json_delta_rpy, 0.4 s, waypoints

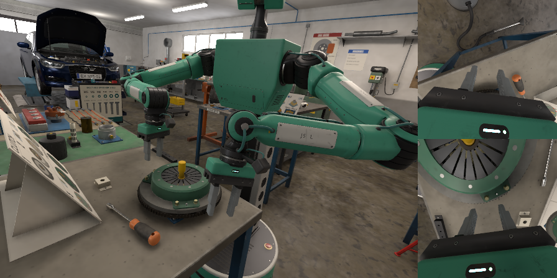R 529 -95 123, 4 0 -100, 99 12 4, 46. L 596 267 125, 24 3 -97, 82 -55 18, 42. Base. Camera 948 489 445, -74 -59 -33, -64 76 9

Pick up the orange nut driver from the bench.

{"right": {"position": {"x": -7.4, "y": -53.1, "z": 17.1}, "rotation": {"roll": 3.5, "pitch": -5.8, "yaw": -22.4}}, "left": {"position": {"x": 65.9, "y": -130.6, "z": -11.8}, "rotation": {"roll": -8.8, "pitch": 4.2, "yaw": 20.5}}, "base": {"forward": 0.0, "left": -0.2, "turn_left": 0.0}}
